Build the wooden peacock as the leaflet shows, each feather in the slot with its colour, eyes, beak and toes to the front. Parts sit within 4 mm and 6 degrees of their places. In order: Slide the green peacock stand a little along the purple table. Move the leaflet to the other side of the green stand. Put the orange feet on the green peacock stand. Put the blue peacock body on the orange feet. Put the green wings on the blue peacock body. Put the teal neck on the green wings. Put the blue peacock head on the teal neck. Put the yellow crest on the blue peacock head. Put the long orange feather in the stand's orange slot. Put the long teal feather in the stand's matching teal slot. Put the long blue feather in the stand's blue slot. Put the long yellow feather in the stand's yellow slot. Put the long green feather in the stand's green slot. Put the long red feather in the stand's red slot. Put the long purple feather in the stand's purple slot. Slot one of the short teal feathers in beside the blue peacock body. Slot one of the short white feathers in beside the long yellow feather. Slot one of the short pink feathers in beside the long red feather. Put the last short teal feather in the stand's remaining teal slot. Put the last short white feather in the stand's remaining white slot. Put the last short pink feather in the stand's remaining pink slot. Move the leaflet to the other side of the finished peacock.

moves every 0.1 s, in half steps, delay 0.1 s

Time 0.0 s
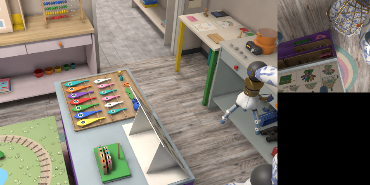C538 R606714481500600500457500410142t500418647i571541647m429541647e633634406

hold
E492510
E473534
E451561
E439575
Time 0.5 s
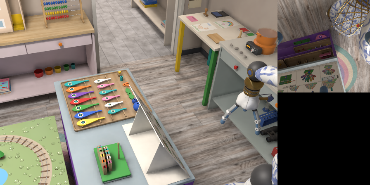C538 R606714481499600500457500410142t500418647i571541647m429541647e633634406

E446567
hold
hold
hold
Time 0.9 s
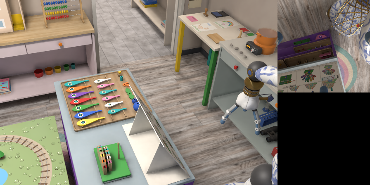C538 R606714481500600500457500410142t500418647i571541647m429541647e633634406

hold
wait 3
R500496500
R500484500e500486500
R500468500e500468500
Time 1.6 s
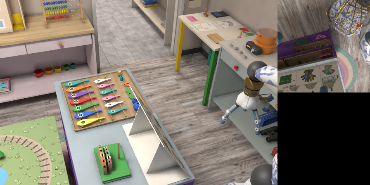C538 R606714481500600500457500410142t500418647i571541647m429541647e633633406

R500456500e500458500
R500452500e501458499
R500454500e500460500
R500464500e499460501
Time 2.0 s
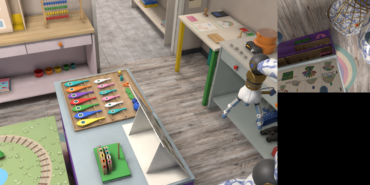C538 R606704480500600500457500410142t500418647i571541647m429541647e633624405

R500482500e497468503
hold
hold
hold
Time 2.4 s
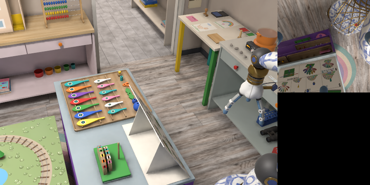C538 R606701481500600500457500410142t500418647i571541647m429541647e633620406

hold
hold
B499498502
B497493508
B494487515
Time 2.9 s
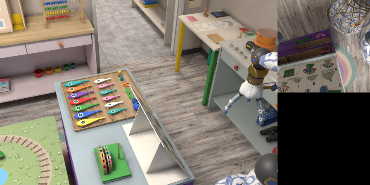C538 R606701481500600500458500409142t500418647i571541647m429541647e634620407

B491480522
B489475528
B487470533
B485466538
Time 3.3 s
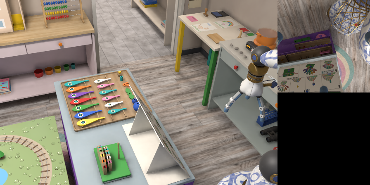C538 R608701486500600500465500407142t500418647i571541647m429541647e642620415

B483463541
B483460544
B483459546
B483458546
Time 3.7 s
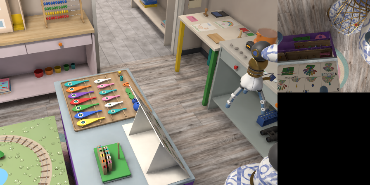C538 R610700496500600500477500403142t500418647i571541647m429541647e653620430

B482459545
B483461543
B484464540
B486468536
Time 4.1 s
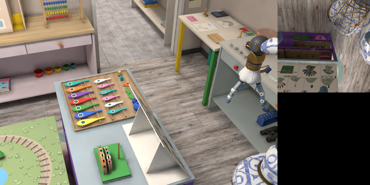C538 R611701507500600500490500400142t500418647i571541647m429541647e663620447

B488473531
B490477525
B492483519
B495489512
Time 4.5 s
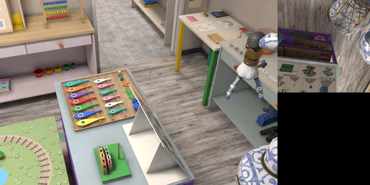C538 R611701513500600500499500400142t500418647i571541647m429541647e667620456

B498495505
B501496503
B504490505
B507480509
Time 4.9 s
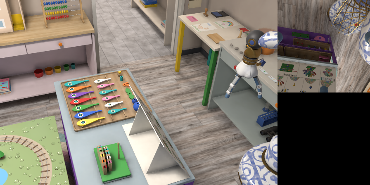C538 R611700515500600500501500400142t500418647i571541647m429541647e668620459

B510472513
B513465517
B515458520
B517452522
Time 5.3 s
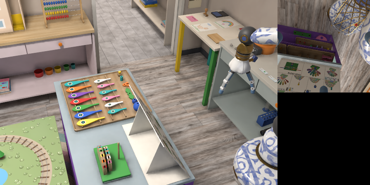C538 R603700526500600500506500400142t500418647i571541647m429541647e661620476

R499500502 B520447525
B522443527
B523439529
B523437530
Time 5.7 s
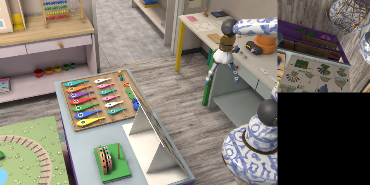C538 R587700545500600500513500401142t500418647i571541647m429541647e649620501

B524436531
B524436531
B524436530
B523439529
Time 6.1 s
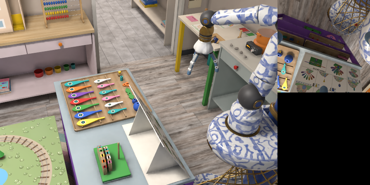C538 R567700566500600500523500403142t500418647i571541647m429541647e633620527

B522442528
B520446526
B517452523
B515458520
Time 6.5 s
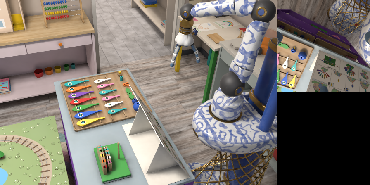C538 R548701583500600500531500405142t500418647i571541647m429541647e617620549

B513464517
B510472513
B507480509
B504488505
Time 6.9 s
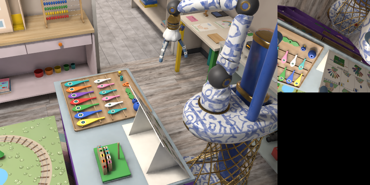C538 R537701591500600499535500406142t500418647i571541647m429541647e610620558

hold
hold
hold
hold
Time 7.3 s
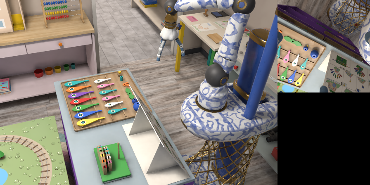C538 R535700593500600500536500407142t500418647i571541647m429541647e608620560

hold
hold
R492500484500504500500t500501500i499500500m501500500
R480500468500508500500t500507500i494497500m506497500
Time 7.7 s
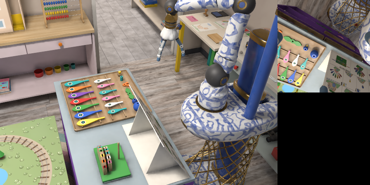C538 R535700592500600500535500406142t500418647i571541647m429541647e608620560

R465498442502514502500t500512500i490494500m510494500
R451498420502522504500t500511500i491494500m509494500
R441498403502528504500t500509499i491495499m509495499
R435498393500532504500t500506500i491495500m509495500
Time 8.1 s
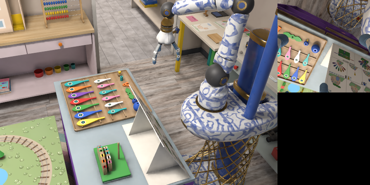C538 R526700578498600501522502403123t500431647i560535647m440535647e603619557

R431496389500534506500t500505500i490495500m509495500
R431496389500536506500t500505500i490494500m510494500
R429498389500536506500t500507500i491494500m510494500
R427500391498532504500t500508500i496498500m504498500
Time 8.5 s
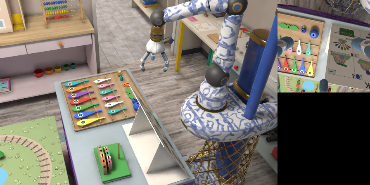C538 R512700554496600504496504400101t500438647i549528647m451528647e591617549

R427502391494524498500t500508500i497498500m503498500
R427508391490514492500t500505500i499500500m501500500
R429518393492506494500i490494499m510494499
R431528395t500499500i499499500m501499500
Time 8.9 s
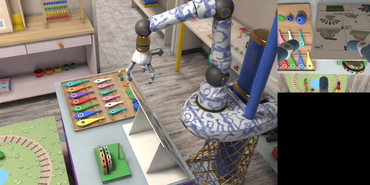C538 R498701533500600501482501402090t500446647i545526647m455526647e577618540

R435538397t500503500
R435550401
R439562405
R445572407
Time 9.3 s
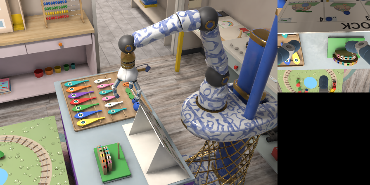C538 R482711508501600500481501402085t500449647i543525647m457525647e556627523

R449580413
R451586416e441560437
R453590420
R457594424
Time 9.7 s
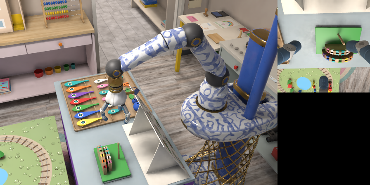C538 R472729489501600500481500402085t500449647i544525647m456525647e542640510

R463590432
R467578440
R476558456
R484538472
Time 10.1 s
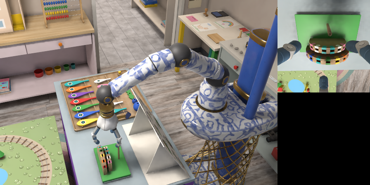C538 R464747475501600500480500402085t500449647i544525647m456525647e533655502

R492518488
hold
hold
hold
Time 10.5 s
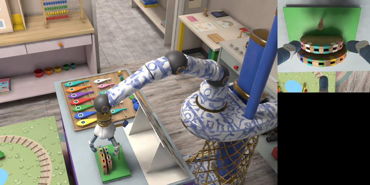C538 R463751472501600500481500402085t500449647i544525647m456525647e532657501

hold
R498508500
R498518502
R498532502
